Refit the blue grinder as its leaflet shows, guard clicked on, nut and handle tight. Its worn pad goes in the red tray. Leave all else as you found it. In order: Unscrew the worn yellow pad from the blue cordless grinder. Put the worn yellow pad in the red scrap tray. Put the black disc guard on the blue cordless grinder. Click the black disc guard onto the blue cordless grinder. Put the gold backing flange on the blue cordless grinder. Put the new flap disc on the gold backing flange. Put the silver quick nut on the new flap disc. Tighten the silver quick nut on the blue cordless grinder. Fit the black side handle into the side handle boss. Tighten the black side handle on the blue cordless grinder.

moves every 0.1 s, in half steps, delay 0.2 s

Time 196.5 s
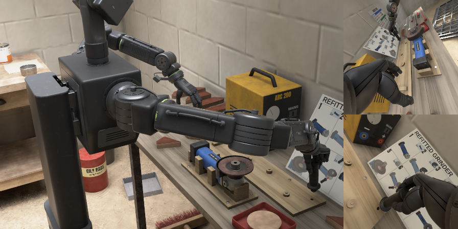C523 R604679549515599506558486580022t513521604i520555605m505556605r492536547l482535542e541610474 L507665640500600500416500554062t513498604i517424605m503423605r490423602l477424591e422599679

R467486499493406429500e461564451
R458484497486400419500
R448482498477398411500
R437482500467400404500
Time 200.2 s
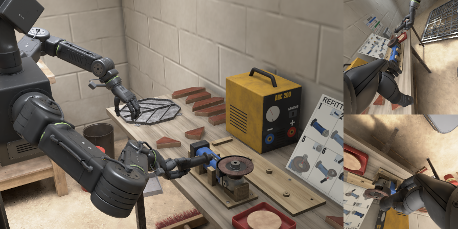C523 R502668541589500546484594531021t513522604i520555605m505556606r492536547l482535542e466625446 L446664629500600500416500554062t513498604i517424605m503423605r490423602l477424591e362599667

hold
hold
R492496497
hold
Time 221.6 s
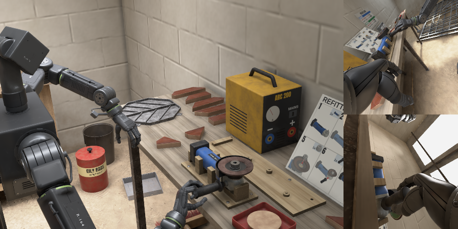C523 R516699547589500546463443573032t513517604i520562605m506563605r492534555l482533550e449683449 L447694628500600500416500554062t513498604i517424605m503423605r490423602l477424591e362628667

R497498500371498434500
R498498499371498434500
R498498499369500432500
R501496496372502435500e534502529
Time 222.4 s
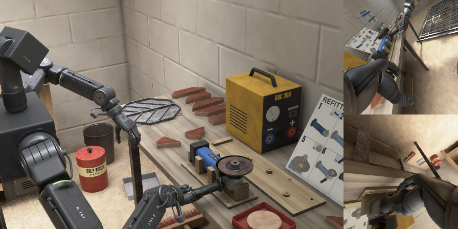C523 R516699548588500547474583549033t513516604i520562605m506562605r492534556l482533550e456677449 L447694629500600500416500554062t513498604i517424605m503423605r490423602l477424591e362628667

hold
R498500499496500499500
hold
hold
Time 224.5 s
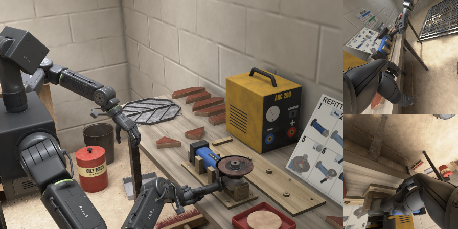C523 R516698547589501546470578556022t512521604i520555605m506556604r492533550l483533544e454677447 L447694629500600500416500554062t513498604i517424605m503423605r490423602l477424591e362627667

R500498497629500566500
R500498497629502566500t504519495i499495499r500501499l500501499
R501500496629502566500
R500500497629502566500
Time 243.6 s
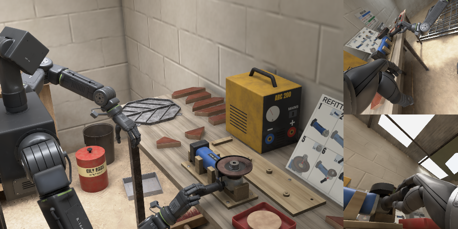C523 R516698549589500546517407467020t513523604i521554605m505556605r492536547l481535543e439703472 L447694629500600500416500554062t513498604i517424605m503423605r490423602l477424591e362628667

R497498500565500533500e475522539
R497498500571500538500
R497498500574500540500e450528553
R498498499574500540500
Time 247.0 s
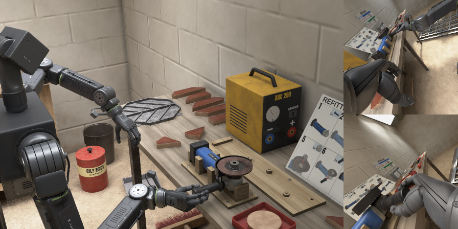C523 R516697549589499546546493411042t513512604i519566605m507568605r492534551l482533547e425711489 L447694629500600500416500554062t513498604i517424605m503423605r490423602l477424591e362628667

R474498484m499499500
R456498476r500500502
R440498467l501499503e447502468
R429498462501500498500e428500467
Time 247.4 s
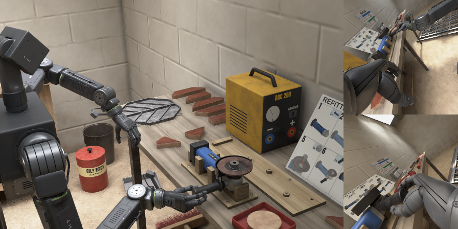C523 R513697547589500546546494411040t513513604i520566605m505566605r492533554l482533548e423711487 L447694629500600500416500554062t513498604i517424605m503423605r490423602l477424591e362628667

R426498460l500500501e422498465
R435498464
R449500472
R468500480
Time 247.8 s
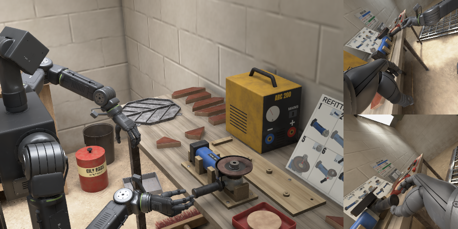C523 R501697541589499546546494412040t513513604i520566605m505566605r492533555l482533550e411711481 L447694629500600500416500554062t513498604i517424605m503423605r490423602l477424591e362628667

R482500487l501500501
hold
R495500497
hold
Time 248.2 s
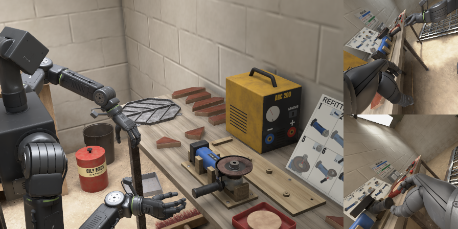C523 R497697539589499546546494411040t513513604i520566605m505566605r492533555l482533550e408710478 L447694629500600500416500554062t513498604i517424605m503423605r490423602l477424591e362628667

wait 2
R503500500491500496500
R509500501481500492500
R515500506472500485500
R519500508464500482500
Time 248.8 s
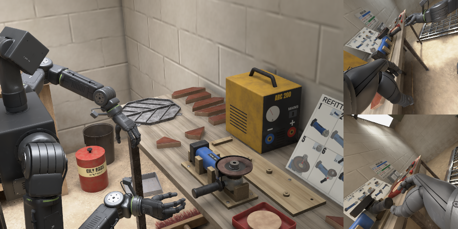C523 R497697539589499546546491412040t513513604i520566605m505566605r492533555l483533550e408710478 L447694629500600500416500554062t513498604i517424605m503423605r490423602l477424591e362628667

R520500509461500480500
R523500509457500477500
R523502509457500477500
R523502509456500479500
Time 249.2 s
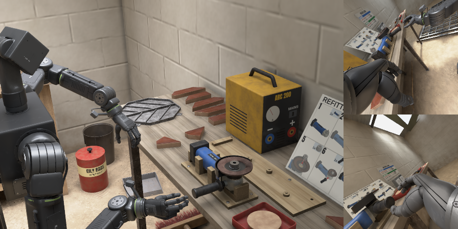C523 R501698541589499546544470415040t513513604i520566605m505566605r492533555l483533550e413710477 L447694629500600500416500554062t513498604i517424605m503423605r490423602l477424591e362628667

R523502509456500479500
R526500511459500478500
R542500520472500485500
R558500529484500491500e555500526
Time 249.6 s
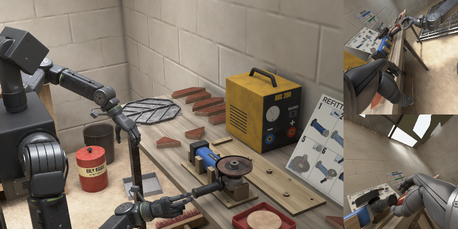C523 R504698542589500546539445426040t513513604i520566605m505566605r492533555l483533550e419709476 L447694629500600500416500554062t513498604i517424605m503423605r490423602l477424591e362628667

R558500529
R547498523
R528498515
R514498508
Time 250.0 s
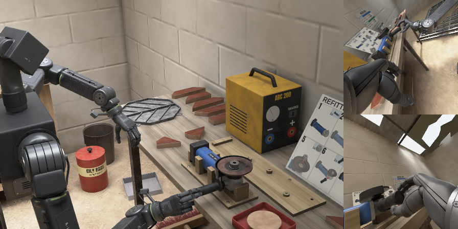C523 R513698547589499546535436431040t513513604i520566605m505566605r492533555l483533550e427710480 L447694629500600500416500554062t513498604i517424605m503423605r490423602l477424591e362628667

hold
hold
hold
Rt500503500i500497500m500498500
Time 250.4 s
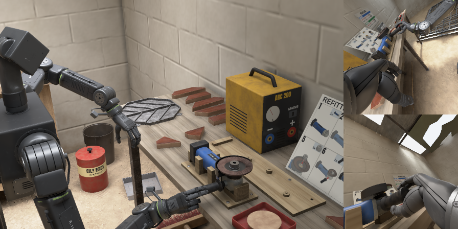C523 R516698548589500546535436432040t513513604i520566605m505566605r492533555l483533550e428710482 L447694629500600500416500554062t513498604i517424605m503423605r490423602l477424591e362628667

R498500499t500508500i500492500m500492500
Rt500511500i500488500m500489500
Rt500511500i500488500m500489500
Rt500509500i500501500m500495500
R499500502t501510497i498494498m500495498l500500499
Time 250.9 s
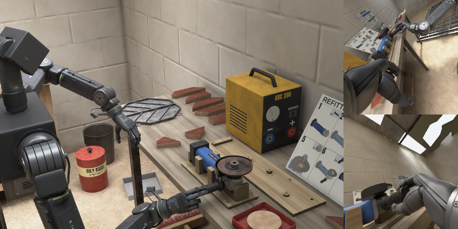C523 R516698548589500546535436432024t513521604i521558606m505558605r492533555l483533550e428710482 L447694629500600500416500554062t513498604i517424605m503423605r490423602l477424591e362628667

Rt503524490i497486495m499489494r500500498l500500498
Rt503525490i498484495m499486494
R498498499510500507500t503523491r500500497l500500498
R498498499528500515500t503526489i498483495m500485494l501500498
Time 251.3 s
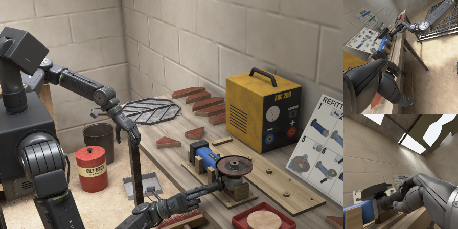C523 R516698549589500546535436432021t512524604i520558605m505558605r492533554l482533549e428710482 L447694629500600500416500554062t513498604i517424605m503423605r490423602l477424591e362628667

R498496499546498525500t504529486i497482493m500484492r500500498
R498496499555500529500t505526489i497485495m500485494r500500498l500500498
R498498499561500531500t507530486i496484494m499484492r500500498l500500498e481506531
R498498499561500531500t510532485i496484494m499482492r500500498e495502521
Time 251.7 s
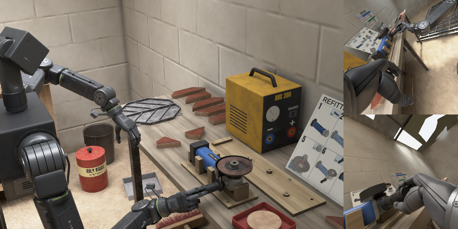C523 R516698549589500547540451423020t509524603i521556605m506557605r492533551l483533547e425711486 L447694629500600500416500554062t513498604i517424605m503423605r490423602l477424591e362628667

R500498497563500532500t513531485r500501498l500500498
R500500497562500534500t516531485
R500500497553500530500t518531485l500501499
R497502498535500520500t521532485m497481491r499501499l500501499
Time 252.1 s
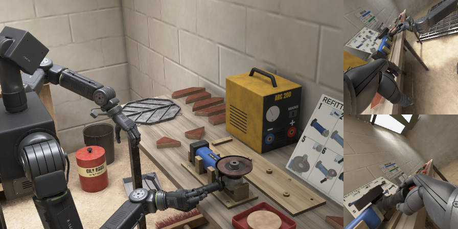C523 R516697549589499546546486412019t502525602i520554604m507558605r492534549l482533544e424711490 L447694629500600500416500554062t513498604i517424605m503423605r490423602l477424591e362628667

R498502499
Rt522532484m497480491r500501499l500501499
hold
Rt523533483m496479490r500501499
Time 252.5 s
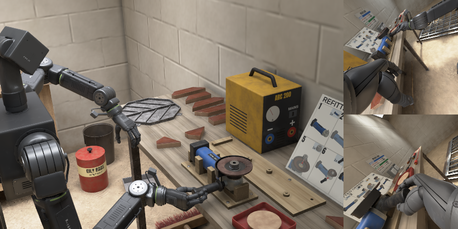C523 R516697549589500546546506412018t502525602i520553604m508558605r491535548l482534543e422712492 L447694629500600500416500554062t513498604i517424605m503423605r490423602l477424591e362628667

R500500497500500500500
hold
R500500497m500481491
hold
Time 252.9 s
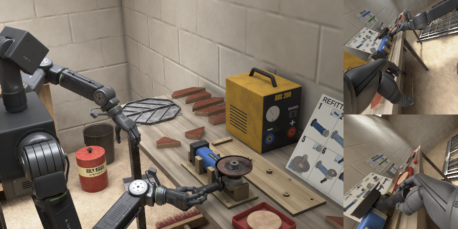C523 R516697549589500546546506411019t505524603i520553604m503558605r492536547l482535543e422712492 L447694629500600500416500554062t513498604i517424605m503423605r490423602l477424591e362628667

R500500497500500500500
hold
hold
hold
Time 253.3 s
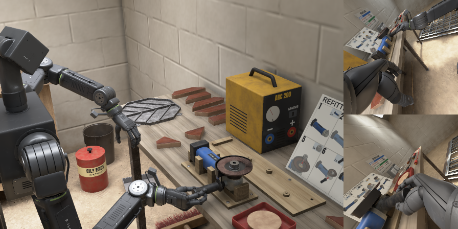C523 R516697549589500546546504411019t505524603i521554604m503558605r492536547l482535543e422712492 L447694629500600500416500554062t513498604i517424605m503423605r490423602l477424591e362628667

Rt519532484m501483492
Rt511516495i498493498m501491497
Rt500499500i500501500m500500501
Rm500501500
Rt501499500i500502500m499501500
Rt501499500i500502500m500502500
Rt501498500i500503500m500503500
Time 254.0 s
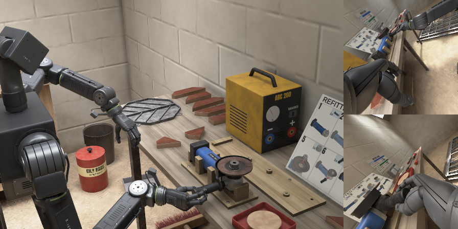C523 R516697549589500546546504411023t505522603i521555605m503559605r492536547l482535543e422712492 L447694629500600500416500554062t513498604i517424605m503423605r490423602l477424591e362628667

Rt504490500i499509500m501508500r500500501l500499501
Rt505491501i499510500m502506500r500498505l500498505
Rt505494501i499505500m502503500r500499504l500499503
Rt503499501m502499500r500498504l500500502
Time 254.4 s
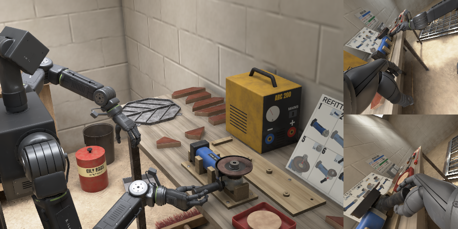C523 R516697549589500546546505411039t509514603i520564605m503566605r492535549l482534544e422712492 L447694629500600500416500554062t513498604i517424605m503423605r490423602l477424591e362628667

R492498494503500502500i500499501m501499500r500498503l501500501
R481500489505500503500t501501500r500499503
R463500479r500500502l500500501
R447500470t501500500l500500501
